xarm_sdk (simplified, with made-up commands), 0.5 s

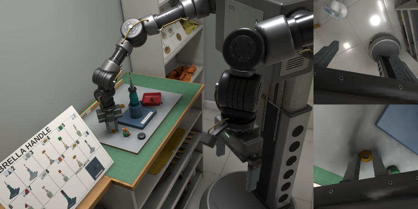R 613 -299 26, 0 -1 -100, -100 8 0, 26. L 453 442 382, 0 0 -100, 0 -100 0, 110. Base. Camera 757 845 902, -26 -79 -56, -92 37 -10
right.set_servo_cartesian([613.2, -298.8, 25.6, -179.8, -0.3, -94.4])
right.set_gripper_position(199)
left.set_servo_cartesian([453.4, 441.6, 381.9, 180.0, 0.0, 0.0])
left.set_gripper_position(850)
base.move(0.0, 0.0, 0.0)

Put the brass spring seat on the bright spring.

right.set_servo_cartesian([613.1, -298.7, 54.7, -179.8, -0.3, -94.4])
right.set_gripper_position(154)
left.set_servo_cartesian([453.4, 441.4, 381.9, 180.0, 0.0, 0.0])
